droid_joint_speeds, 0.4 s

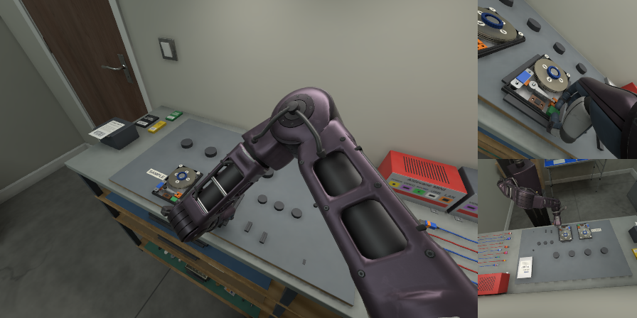R joints 104 -4 -128 111 67 -81 154, 426 39 868, 5 1 -100, 85 -53 3, 3, tips 15 27 91, 15 48 93, 6 38 52, -9 35 47, -18 35 43. Torso joints 645. Base. Camera 134 -5 1372, 73 -4 -68, -5 -100 0

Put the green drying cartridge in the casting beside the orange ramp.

[-0.02, 0.00, -0.01, -0.01, -0.02, 0.01, 0.00, 1.00, 0.000, 0.000, 0.000, 0.000, 0.000, 0.000, 0.000, 0.000, 0.000, 0.000, 0.000, 0.000, 0.000, 0.000, 0.000, 0.000, 0.000, 0.000, 0.000]
